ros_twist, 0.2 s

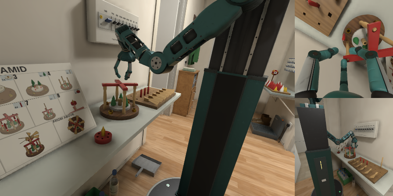R 59 -530 946, 4 -11 -99, 95 33 0, 34, tips 0 -26 152, 21 12 152, -22 13 152. Base. Camera 623 119 1112, -74 -59 -32, -65 75 9

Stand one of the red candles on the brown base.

twist: {linear: {x: -0.076, y: 0.002, z: -0.106}, angular: {x: 0.16, y: -0.03, z: -0.67}}
gripper: {position: 0.034}
thumb: {thumb_x: 0.000, thumb_y: 0.000, thumb_z: 0.000}
index: {index_x: 0.000, index_y: 0.000, index_z: 0.000}
middle: {middle_x: 0.000, middle_y: 0.000, middle_z: 0.000}
cmd_vel: {linear: {x: 0.000, y: 0.000}, angular: {z: 0.00}}
